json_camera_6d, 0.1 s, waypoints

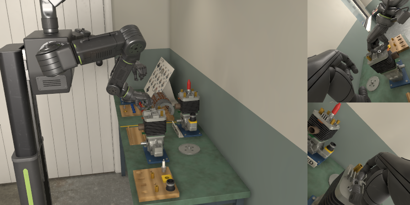R -31 32 1542, 35 86 37, 92 -39 3, 4, tips 15 26 91, 15 49 92, 5 38 54, -9 35 48, -18 34 44. L -75 -114 1693, 18 98 7, -50 3 86, 18, tips 14 -18 90, 14 -60 91, 5 -36 62, -8 -34 55, -18 -32 50. Base. Camera 776, -2 -94 -34
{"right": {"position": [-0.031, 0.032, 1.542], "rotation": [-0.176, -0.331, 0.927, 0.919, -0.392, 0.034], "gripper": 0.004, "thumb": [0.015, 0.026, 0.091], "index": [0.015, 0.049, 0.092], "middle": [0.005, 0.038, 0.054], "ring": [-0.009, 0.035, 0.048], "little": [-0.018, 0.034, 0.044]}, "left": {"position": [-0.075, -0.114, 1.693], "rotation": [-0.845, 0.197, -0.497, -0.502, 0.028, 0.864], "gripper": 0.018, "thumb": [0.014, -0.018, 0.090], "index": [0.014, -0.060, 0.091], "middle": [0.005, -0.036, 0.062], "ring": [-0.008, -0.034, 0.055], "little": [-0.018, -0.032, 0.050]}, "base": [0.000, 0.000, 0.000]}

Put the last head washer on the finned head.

{"right": {"position": [-0.033, 0.036, 1.543], "rotation": [-0.176, -0.330, 0.927, 0.919, -0.392, 0.035], "gripper": 0.000, "thumb": [0.015, 0.030, 0.089], "index": [0.016, 0.044, 0.090], "middle": [0.005, 0.038, 0.054], "ring": [-0.009, 0.036, 0.048], "little": [-0.018, 0.034, 0.044]}, "left": {"position": [-0.075, -0.114, 1.693], "rotation": [-0.844, 0.193, -0.500, -0.505, 0.029, 0.863], "gripper": 0.018, "thumb": [0.013, -0.018, 0.090], "index": [0.014, -0.059, 0.091], "middle": [0.005, -0.037, 0.062], "ring": [-0.008, -0.034, 0.055], "little": [-0.017, -0.033, 0.050]}, "base": [0.000, 0.000, 0.000]}
